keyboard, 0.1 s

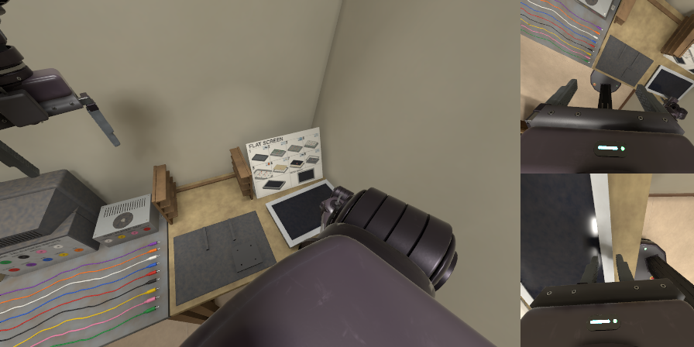R 299 728 362, 1 100 -1, 42 -1 -91, 32. L -331 202 238, 0 100 0, 73 0 68, 110. Base. Head -43 47. Camera 781, 0 73 68, 100 0 0

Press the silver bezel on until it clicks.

R> d1 r4
